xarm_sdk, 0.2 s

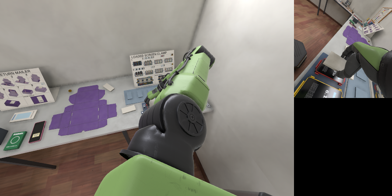R 218 -534 119, 1 1 -100, 83 56 1, 50, tips 16 13 124, 24 78 125, 6 78 125, -10 43 56. Base. Head -68 53. Camera 78 -70 816, 23 -56 -79, -93 -37 0
arm.set_servo_cartesian([218.3, -534.2, 119.5, 179.2, -0.2, 124.1])
arm.set_gripper_position(439)
arm.move_thumb(15.9, 13.5, 124.2)
arm.move_index(23.7, 78.1, 125.3)
arm.move_middle(6.0, 77.9, 124.6)
arm.move_ring(-9.9, 43.0, 55.8)
base.move(0.0, 0.0, 0.0)
head.move(-68.2, 52.6)

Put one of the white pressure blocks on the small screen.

arm.set_servo_cartesian([218.8, -533.2, 114.7, 179.2, -0.2, 124.6])
arm.set_gripper_position(306)
arm.move_thumb(16.9, 25.9, 123.1)
arm.move_index(22.9, 72.4, 125.0)
arm.move_middle(6.6, 72.5, 124.1)
arm.move_ring(-9.9, 43.1, 55.7)
head.move(-68.1, 52.6)
